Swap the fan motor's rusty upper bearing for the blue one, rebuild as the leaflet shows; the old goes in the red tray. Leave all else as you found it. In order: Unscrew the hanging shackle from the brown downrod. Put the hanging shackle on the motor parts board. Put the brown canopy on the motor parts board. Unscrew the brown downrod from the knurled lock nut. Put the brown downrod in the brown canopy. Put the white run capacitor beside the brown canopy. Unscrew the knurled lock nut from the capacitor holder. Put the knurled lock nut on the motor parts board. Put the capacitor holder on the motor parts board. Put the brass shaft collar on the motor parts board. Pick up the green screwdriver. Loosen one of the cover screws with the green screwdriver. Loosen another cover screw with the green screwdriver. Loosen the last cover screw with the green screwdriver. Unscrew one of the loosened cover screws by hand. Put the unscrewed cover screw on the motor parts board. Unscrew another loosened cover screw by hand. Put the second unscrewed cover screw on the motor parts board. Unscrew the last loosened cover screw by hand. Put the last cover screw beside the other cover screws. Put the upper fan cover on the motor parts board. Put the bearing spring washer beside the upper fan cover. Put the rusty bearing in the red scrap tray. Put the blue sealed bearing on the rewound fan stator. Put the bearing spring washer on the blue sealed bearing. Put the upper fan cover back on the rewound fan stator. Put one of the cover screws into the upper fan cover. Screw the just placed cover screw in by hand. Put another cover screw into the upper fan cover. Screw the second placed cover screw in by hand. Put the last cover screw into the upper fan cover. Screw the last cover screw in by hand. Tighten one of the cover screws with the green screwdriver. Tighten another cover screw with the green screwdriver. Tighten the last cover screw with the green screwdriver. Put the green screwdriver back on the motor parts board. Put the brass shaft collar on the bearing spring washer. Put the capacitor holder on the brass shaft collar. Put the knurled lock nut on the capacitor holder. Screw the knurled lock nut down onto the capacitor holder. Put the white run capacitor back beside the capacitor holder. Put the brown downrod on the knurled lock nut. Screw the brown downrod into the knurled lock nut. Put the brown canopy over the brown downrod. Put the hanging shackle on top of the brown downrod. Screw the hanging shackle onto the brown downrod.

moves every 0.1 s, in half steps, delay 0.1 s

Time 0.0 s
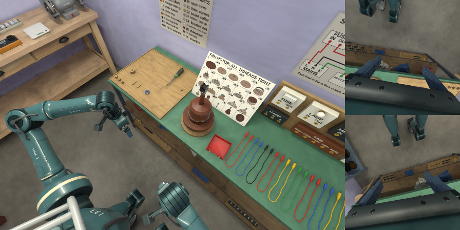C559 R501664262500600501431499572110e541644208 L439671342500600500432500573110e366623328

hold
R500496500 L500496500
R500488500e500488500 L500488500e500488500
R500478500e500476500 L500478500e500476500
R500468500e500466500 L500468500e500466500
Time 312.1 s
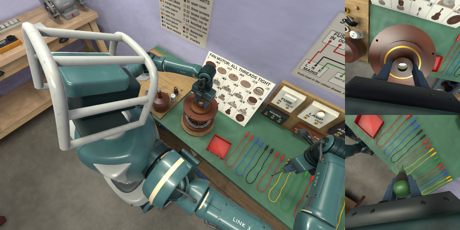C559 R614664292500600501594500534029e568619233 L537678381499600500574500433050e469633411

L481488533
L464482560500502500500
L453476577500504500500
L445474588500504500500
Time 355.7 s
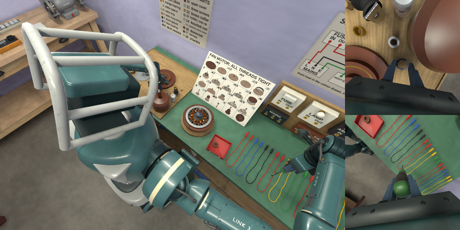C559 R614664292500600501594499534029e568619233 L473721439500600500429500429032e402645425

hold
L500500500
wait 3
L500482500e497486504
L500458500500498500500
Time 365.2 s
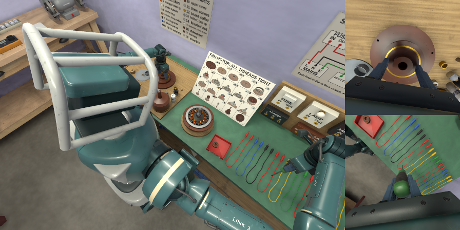C559 R614664292500600501594500534029e568619233 L480719472500600499562499421072e423647426

hold
L498500501500498500468
hold
L500500500
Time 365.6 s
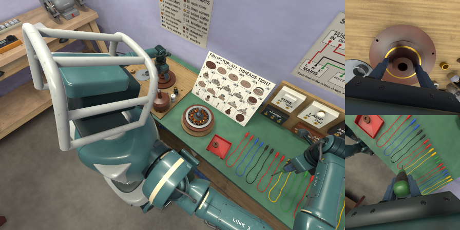C559 R614664292500600501594500534029e568619233 L480719472500600499562499422059e423647426

hold
hold
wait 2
L500496500
L500490500
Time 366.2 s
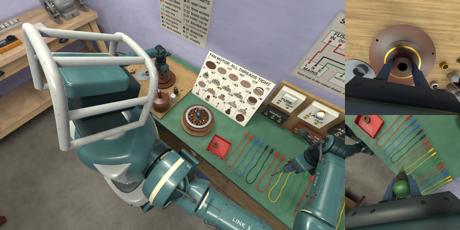C559 R614664292500600501594500534029e568619233 L480719472500600499562499422050e423647426

L500480500
L500470500
L502470499
L502474499
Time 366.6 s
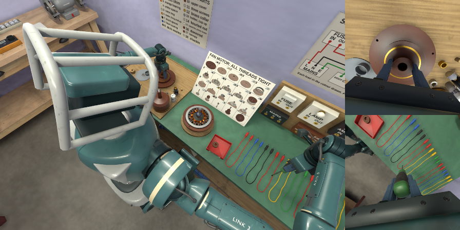C559 R614664292500600501594500534029e568619233 L480714472500600499562499422050e422645427

L500484500
hold
hold
hold
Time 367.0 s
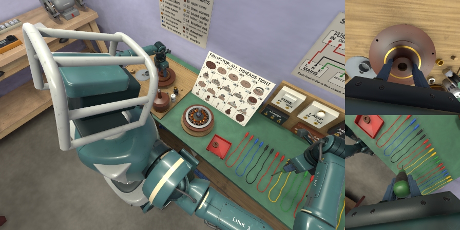C559 R614664292500600501594500534029e568619233 L480713472500600499562499422050e421644427

L506482490
L513464477
L523438463502498499500
L532420449500496500500
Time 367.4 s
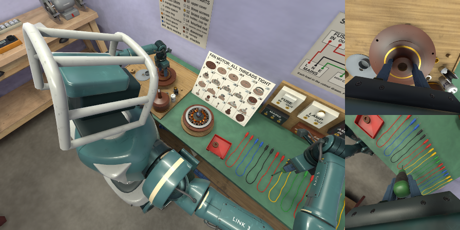C559 R614664292500600501594500534029e568619233 L482706468500600500563499422050e419642428

L535410443500496500500
L536410440500496500500
L536408440500496500500
L538408439498496501500
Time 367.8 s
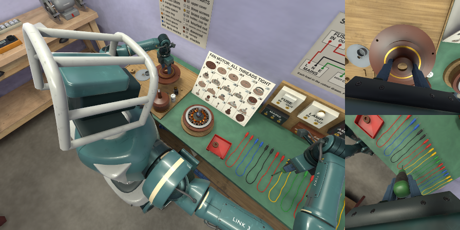C559 R614664292500600501594500534029e568619233 L490687455500600500565500424050e419635429

L538414439498496501500
L540422436500496500500
L547446426500496500500
L553472416500496500500
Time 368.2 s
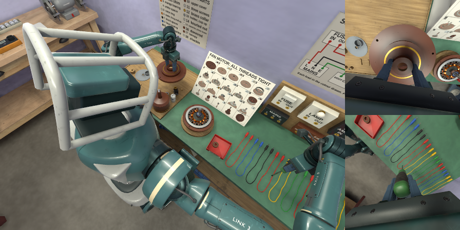C559 R614664292500600501594500534029e568619233 L499672441500600500568500426050e426630429

L557488406
L557496406500496500500
L558498404
L559498403499496498500
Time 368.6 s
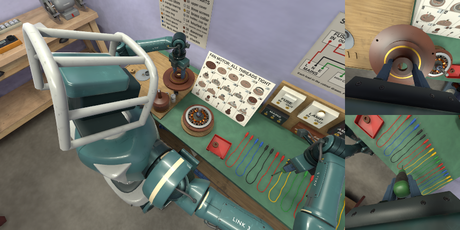C559 R614664292500600501594500534029e568619233 L511670421499600500570501428050e438631427

L559502406499496498500
L557506406498496501500
L557514406498496501500
L555520407500496500500
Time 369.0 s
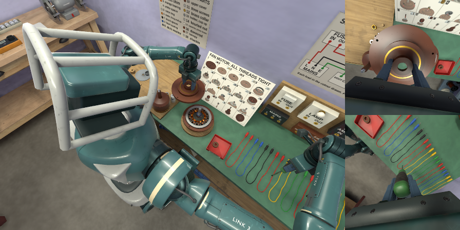C559 R614664292500600501594500534029e568619233 L526673398499600500572500431050e453632421

L555522407
L552520414499496498500
L542516430
L528510454
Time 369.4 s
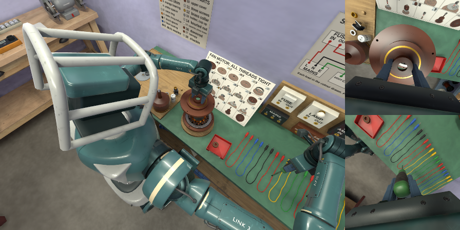C559 R614664292500600501594500534029e568619233 L536678382499600500574500433050e467634412

L512502480
hold
L500496500
hold
hold
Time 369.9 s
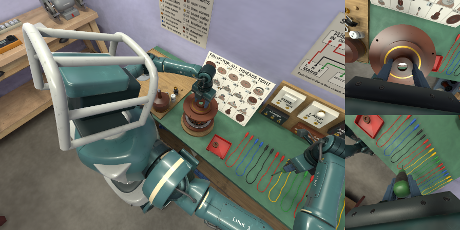C559 R614664292500600501594500534029e568619233 L537678380500600499574500433050e469635410

L500498500
hold
L500506500
L500516500
L498534501
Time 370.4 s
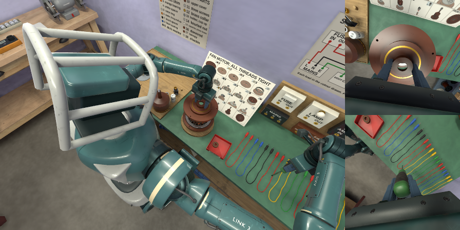C559 R614664292500600501594500534029e568619233 L537680380500600499574500433050e469635410

L498550501
L499556498
L500554500
L500554500
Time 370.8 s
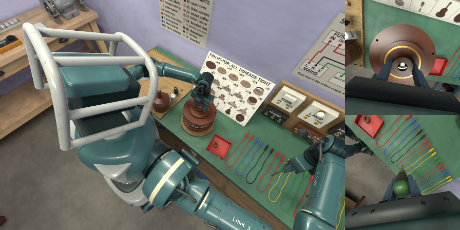C559 R614664292500600501594500534029e568619233 L537693380500600499574500433050e468641410

L500554500
L499548498
L500534500
L499524498
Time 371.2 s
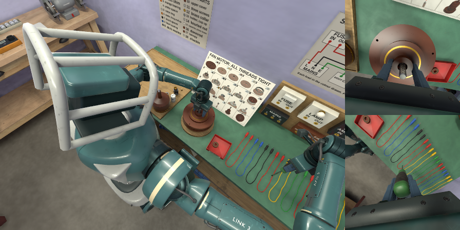C559 R614664292500600501594500534029e568619233 L537702381499600499574500433050e467646408

L500516500
L500510500
L500506500
hold
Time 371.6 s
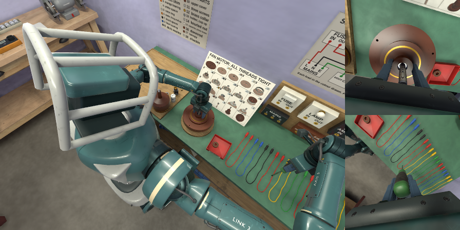C559 R614664292500600501594499534029e568619233 L537705381500600499574500433050e467647408

hold
hold
L500504500502500499521
hold
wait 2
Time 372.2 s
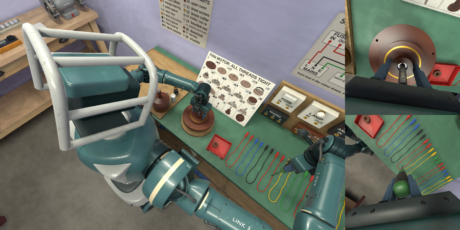C559 R614664292500600501594500534029e568619233 L537706381500600500574500433067e467648408

hold
hold
L500490500
L500472500
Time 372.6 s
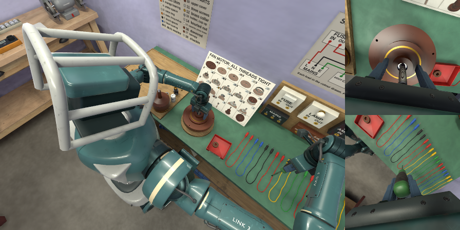C559 R614664292500600501594500534029e568619233 L537705380500600500574500433071e467647408

L500446500
L500420500
L496420502500498500460
L489442506499498503460
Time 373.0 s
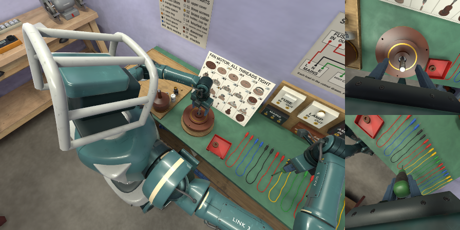C559 R614664292500600501594500534029e568619233 L536689381500600500575500433064e467641410

L474462519499496503460
L449472536500490500460
L426472548500486500466
L413470558500486500500
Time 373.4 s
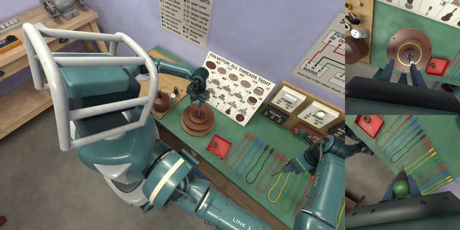C559 R614664292500600501594500534029e568619233 L526683387500600500579500438033e458638417

L410468561500486500500
L410468561498484501500
L411468559499484503500
L408470560501484502500
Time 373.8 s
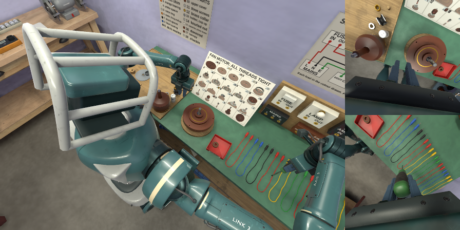C559 R614664292500600501594500534029e568619233 L507676400500600500585500447017e438635426

L409474559500484500500
L407482563498484501500
L407490563499484503500
L408496562501484502500
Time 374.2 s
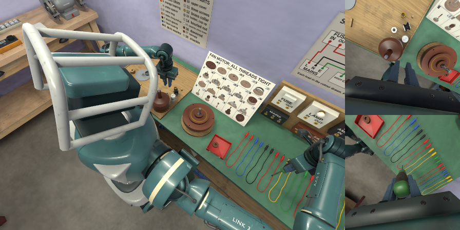C559 R614664292500600501594500534029e568619233 L485672415500600500591500459017e415633429

L407498563500484500500
L407500563500486500500
L408500560501486502500
L408500562501484502500
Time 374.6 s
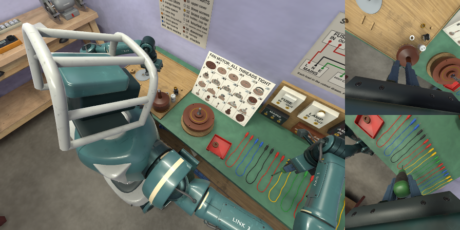C559 R614664292500600501594500534029e568619233 L464672428500600501595500470017e393631425

L407500563498484501500
L407500563498484501500
L407504563501484502500
L411510559501484502500
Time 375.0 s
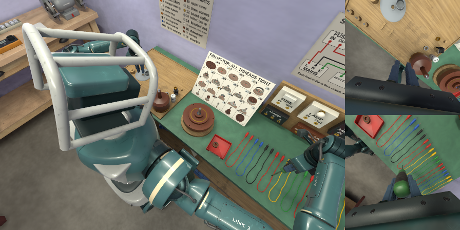C559 R614664292500600501594500534029e568619233 L444672441500600500598500481017e376628417

L415526557500484500500
L420548554500484500500
L425566551503484501500
L429572549503484501500
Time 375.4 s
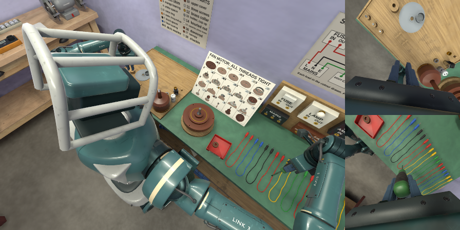C559 R614664292500600501594500534029e568619233 L427684453500600500600500493017e367625410

L431572545500486500500
L430574546500486500500
L430572546502484499500
L430572546502484499500
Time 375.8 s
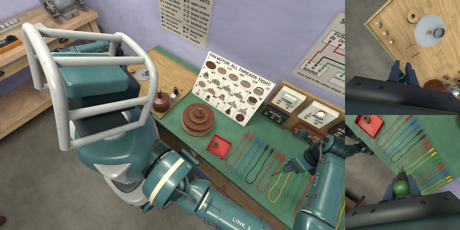C559 R614664292500600501594500534029e568619233 L414697461500600500600500503017e364625408

L430574546501484502500
L434572546501484502500
L442560540502488499500
L456544528502492499500
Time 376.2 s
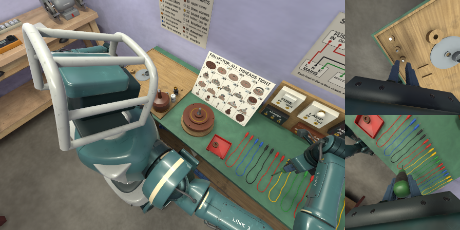C559 R614664292500600501594500534029e568619233 L400712471500600500599500514017e367628410

L474526516501494502500
L492510506
hold
hold
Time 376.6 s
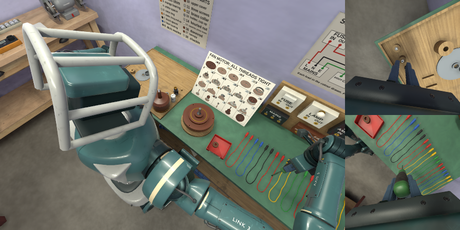C559 R614664292500600501594499534029e568619233 L396716473500600500599500517017e368630411

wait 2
L501506502
L501514502
L500522500
L500524500
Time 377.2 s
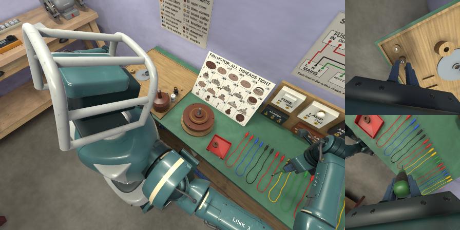C559 R614664292500600501594500534029e568619233 L396718473500600500599500517017e369631411

L500520500
L500512500
hold
hold
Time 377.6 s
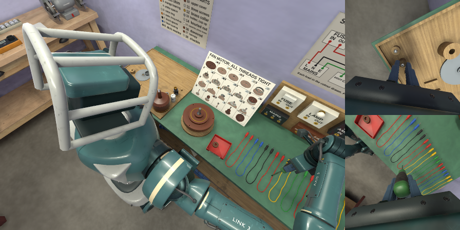C559 R614664292500600501594500534029e568619233 L397721473500600500599500517017e370632412

L500500500499500498489
hold
L500500500500500500500
hold
